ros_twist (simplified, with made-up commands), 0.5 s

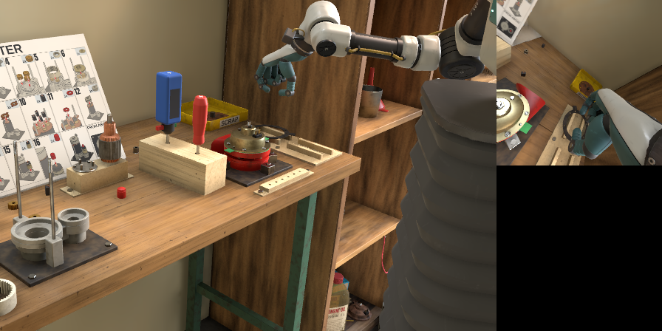R 423 -482 135, 0 0 -100, 85 -53 0, 17, tips 17 24 106, 17 67 108, 6 44 74, -10 40 66, -22 39 60. Base. Camera 335 988 557, 9 -92 -38, -99 -12 7

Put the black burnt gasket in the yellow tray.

twist: {linear: {x: -0.064, y: -0.093, z: -0.170}, angular: {x: 0.01, y: -0.01, z: -0.03}}
gripper: {position: 0.011}
thumb: {thumb_x: 0.001, thumb_y: 0.003, thumb_z: -0.001}
index: {index_x: 0.000, index_y: -0.004, index_z: -0.002}
middle: {middle_x: 0.000, middle_y: 0.000, middle_z: 0.000}
ring: {ring_x: 0.000, ring_y: 0.000, ring_z: 0.000}
little: {little_x: 0.000, little_y: 0.000, little_z: 0.000}
cmd_vel: {linear: {x: 0.000, y: 0.000}, angular: {z: 0.000}}
